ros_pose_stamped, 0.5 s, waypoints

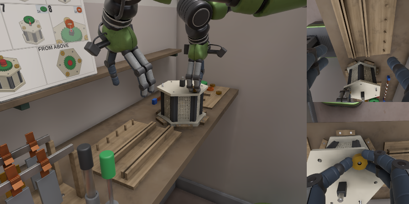R 415 149 139, 0 4 -100, -14 99 4, 15, tips 0 -16 144, 12 15 145, -12 18 147. L 475 403 202, -3 -21 -98, 99 -14 0, 99, tips 0 59 146, 12 -58 147, -12 -57 147. Base. Camera 134 777 351, 55 -75 -36, -81 -58 -3
right_pose: {position: {x: 0.4152, y: 0.1487, z: 0.1388}, orientation: {x: -0.071, y: 0.997, z: 0.020, w: 0.003}}
right_gripper: {position: 0.0148}
right_thumb: {thumb_x: 0.0000, thumb_y: -0.0157, thumb_z: 0.1437}
right_index: {index_x: 0.0115, index_y: 0.0145, index_z: 0.1455}
right_middle: {middle_x: -0.0115, middle_y: 0.0178, middle_z: 0.1468}
left_pose: {position: {x: 0.4747, y: 0.4028, z: 0.2018}, orientation: {x: 0.752, y: 0.651, z: -0.081, w: 0.069}}
left_gripper: {position: 0.0992}
left_thumb: {thumb_x: 0.0000, thumb_y: 0.0587, thumb_z: 0.1457}
left_index: {index_x: 0.0115, index_y: -0.0576, index_z: 0.1466}
left_middle: {middle_x: -0.0115, middle_y: -0.0575, middle_z: 0.1469}
base: {forward: 0.0000, left: 0.0000, turn_left: 0.000}

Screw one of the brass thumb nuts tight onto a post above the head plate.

right_pose: {position: {x: 0.4124, y: 0.1492, z: 0.1388}, orientation: {x: 0.544, y: 0.839, z: 0.012, w: 0.006}}
right_gripper: {position: 0.0003}
right_thumb: {thumb_x: 0.0000, thumb_y: 0.0102, thumb_z: 0.1308}
right_index: {index_x: 0.0115, index_y: -0.0052, index_z: 0.1367}
right_middle: {middle_x: -0.0115, middle_y: -0.0087, middle_z: 0.1348}
left_pose: {position: {x: 0.4749, y: 0.4020, z: 0.2021}, orientation: {x: 0.752, y: 0.651, z: -0.081, w: 0.069}}
left_gripper: {position: 0.0997}
left_thumb: {thumb_x: 0.0000, thumb_y: 0.0589, thumb_z: 0.1457}
left_index: {index_x: 0.0115, index_y: -0.0580, index_z: 0.1465}
left_middle: {middle_x: -0.0115, middle_y: -0.0577, middle_z: 0.1468}
base: {forward: 0.0001, left: -0.0001, turn_left: 0.000}
